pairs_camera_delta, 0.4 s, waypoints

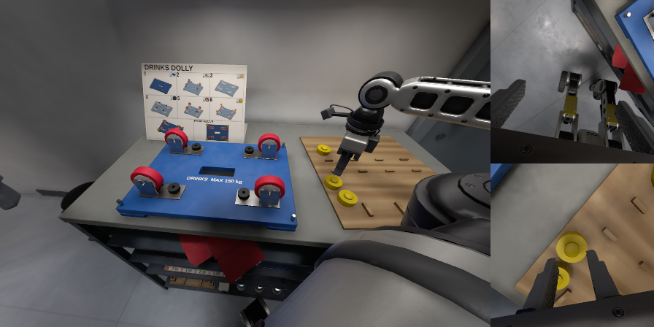R 270 9 466, 0 74 67, 58 -55 60, 35. L -326 61 162, 0 74 67, 83 -37 42, 110. Base. Head -34 42. Camera 1260, 0 -74 -67

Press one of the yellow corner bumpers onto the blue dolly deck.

R: position x=+0 y=+34 z=+26 | L: position x=+0 y=+0 z=+0 | base forward=+0 left=+0 turn_left=+0.0
